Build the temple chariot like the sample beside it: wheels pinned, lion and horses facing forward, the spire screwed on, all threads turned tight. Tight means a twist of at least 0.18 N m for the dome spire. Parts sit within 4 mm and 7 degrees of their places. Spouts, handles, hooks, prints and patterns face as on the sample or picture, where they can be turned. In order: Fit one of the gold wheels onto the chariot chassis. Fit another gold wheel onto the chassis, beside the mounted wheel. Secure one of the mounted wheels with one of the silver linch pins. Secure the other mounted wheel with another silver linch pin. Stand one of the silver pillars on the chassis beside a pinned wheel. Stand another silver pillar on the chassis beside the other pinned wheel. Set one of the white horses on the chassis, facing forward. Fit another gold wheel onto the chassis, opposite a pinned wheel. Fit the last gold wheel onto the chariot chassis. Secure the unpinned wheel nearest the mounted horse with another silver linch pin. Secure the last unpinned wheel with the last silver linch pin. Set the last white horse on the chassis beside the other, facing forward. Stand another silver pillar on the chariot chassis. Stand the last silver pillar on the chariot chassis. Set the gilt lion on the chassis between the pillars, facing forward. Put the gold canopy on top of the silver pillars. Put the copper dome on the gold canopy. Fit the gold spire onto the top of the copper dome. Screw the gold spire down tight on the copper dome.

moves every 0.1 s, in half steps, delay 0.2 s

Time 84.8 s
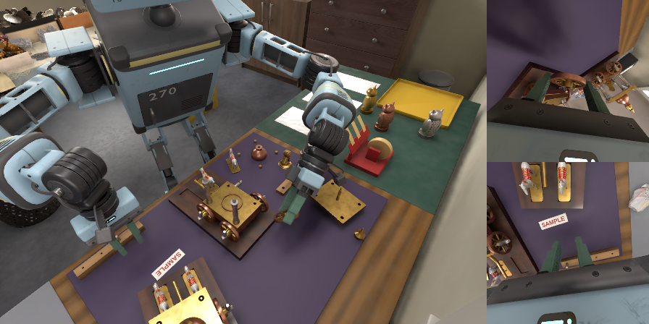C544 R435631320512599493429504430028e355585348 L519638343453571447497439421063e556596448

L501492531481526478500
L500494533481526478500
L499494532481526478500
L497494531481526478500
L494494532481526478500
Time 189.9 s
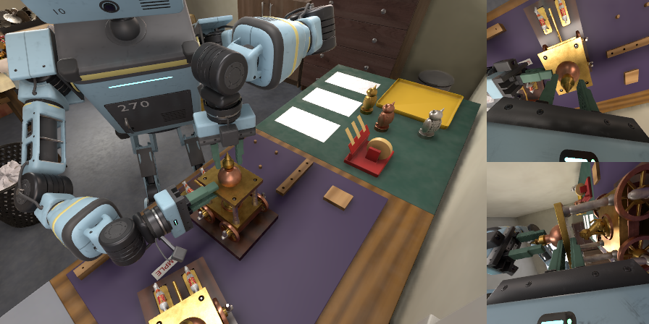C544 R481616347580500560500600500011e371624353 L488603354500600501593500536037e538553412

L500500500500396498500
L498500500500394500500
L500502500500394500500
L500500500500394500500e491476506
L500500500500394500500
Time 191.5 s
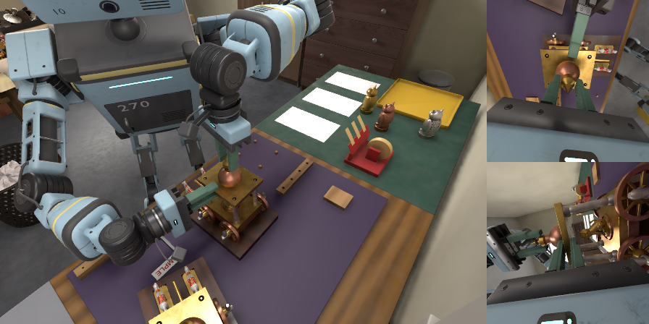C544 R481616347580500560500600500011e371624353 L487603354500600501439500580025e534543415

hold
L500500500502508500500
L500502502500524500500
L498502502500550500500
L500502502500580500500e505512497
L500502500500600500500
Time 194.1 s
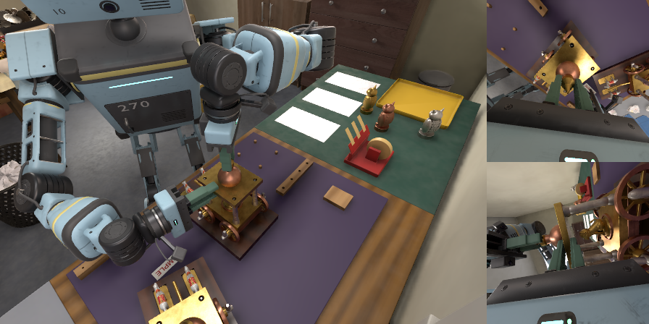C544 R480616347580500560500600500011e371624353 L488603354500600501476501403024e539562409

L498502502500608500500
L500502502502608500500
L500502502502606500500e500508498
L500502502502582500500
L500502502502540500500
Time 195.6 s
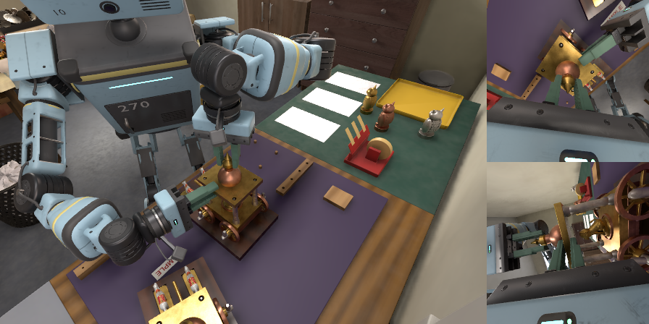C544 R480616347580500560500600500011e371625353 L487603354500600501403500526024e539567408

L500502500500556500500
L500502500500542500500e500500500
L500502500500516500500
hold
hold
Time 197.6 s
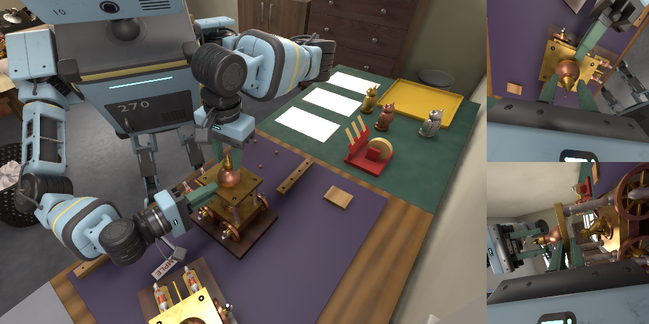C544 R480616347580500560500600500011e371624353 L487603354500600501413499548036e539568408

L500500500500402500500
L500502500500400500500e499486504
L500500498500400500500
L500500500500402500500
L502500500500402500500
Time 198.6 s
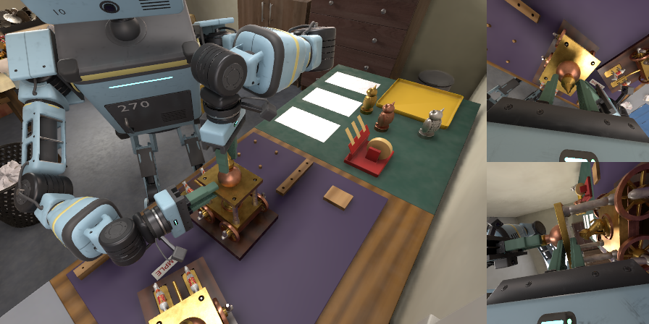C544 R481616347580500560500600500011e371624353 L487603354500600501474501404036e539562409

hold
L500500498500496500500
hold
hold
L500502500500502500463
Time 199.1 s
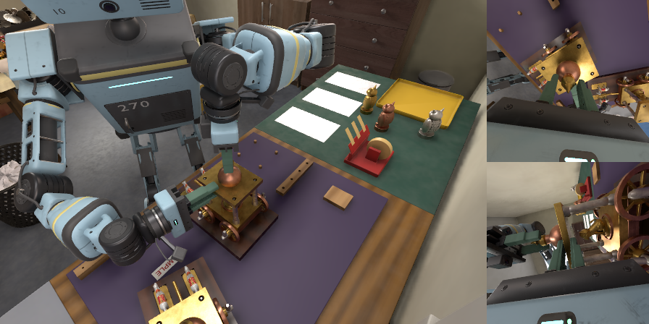C544 R481616347580500560500600500011e371624353 L487603354500600501509501400036e539561410

hold
L500500500
hold
L500500500500502500500
L500500500500516500500
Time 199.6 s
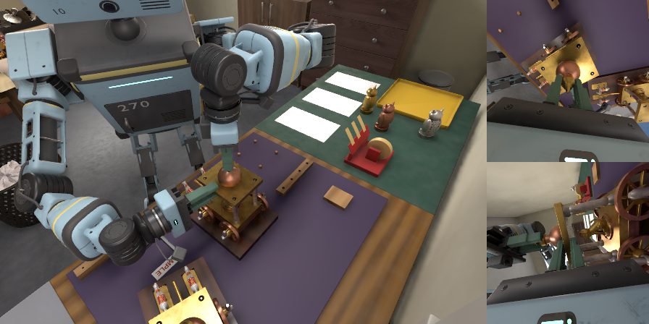C544 R481616347580500560500600500011e371624353 L487604354500600501508501400023e539561410

L500500500500530500500
L500500500500540500500
L500500500500542500500
L500500500502528500500
hold
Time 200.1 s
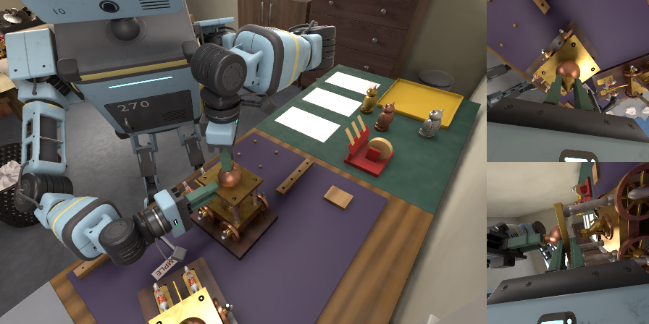C544 R481616347580500560500600500011e371624353 L487604354500600501486501401023e539562410

L500500500500504500500
hold
R500502498500500500519 L500500500500502500513
hold
hold
hold
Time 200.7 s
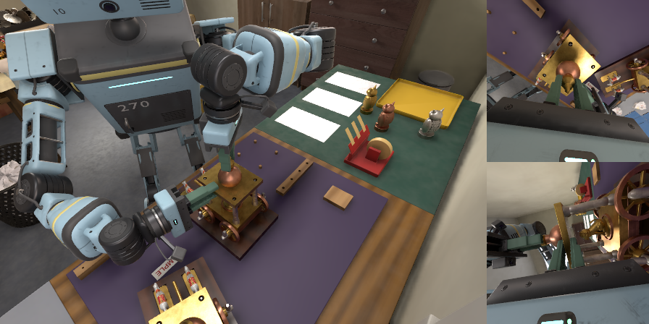C544 R481616347580500560500600500014e371625353 L487604354500600501478501402024e539562409

R498498500 L500494502
R486498489 L500468500e495478503
R468500476 L500438500
R450500464 L501414504e486446510
R441500456 L506410513e488440518
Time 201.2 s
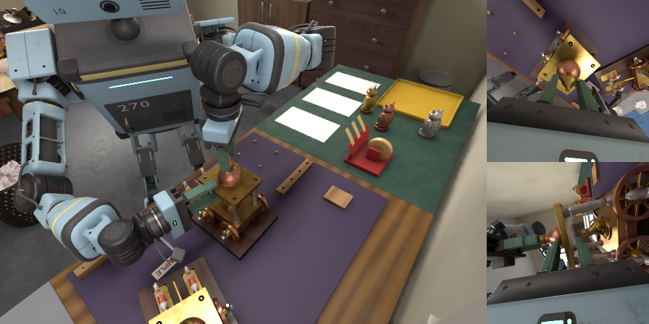C544 R480616346580500560500600500030e370624353 L487601354500600501477501403036e539561409

R442498454 L518426534e506456534
R447500457 L530452555e526480546
R457502467 L536498566e542504555
R470500476 L536534566e549526554
R484502487 L532538557502498500500e542528549
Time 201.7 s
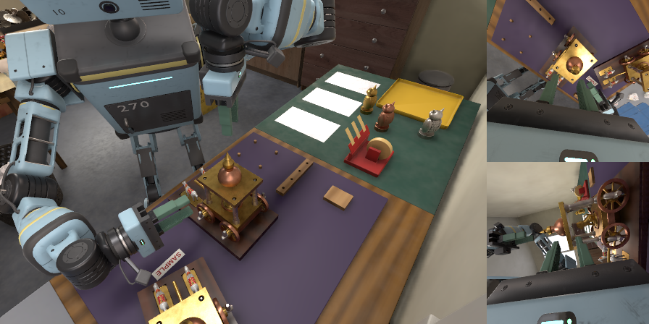C544 R465616335580500560500600500030e362623351 L491581361500600501478501403036e539549416

L524520543e529516540
L512508523
L503502507
L500502500
R500500500
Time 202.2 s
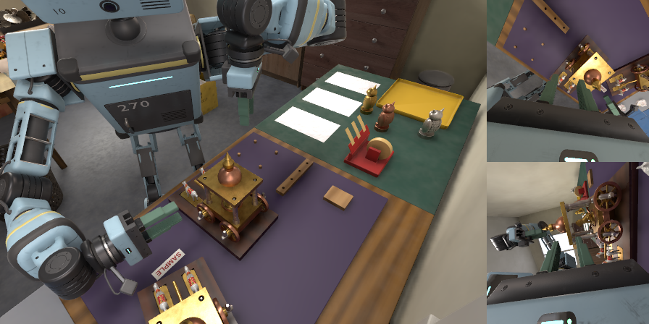C544 R461616332580500560500600500030e360622351 L498587374500600501478501402036e548554428

hold
hold
hold
hold
hold
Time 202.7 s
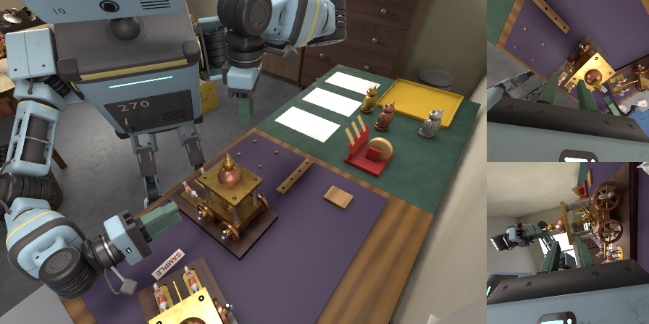C544 R461616332580500560500600500030e360622351 L498587374500600501478501402036e548554428

hold
hold
hold
hold
hold
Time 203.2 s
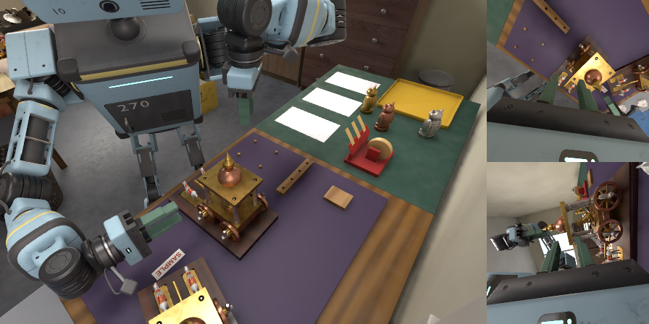C544 R461616332580500560500600500030e360622351 L498587374500600502478501402036e548554428

done
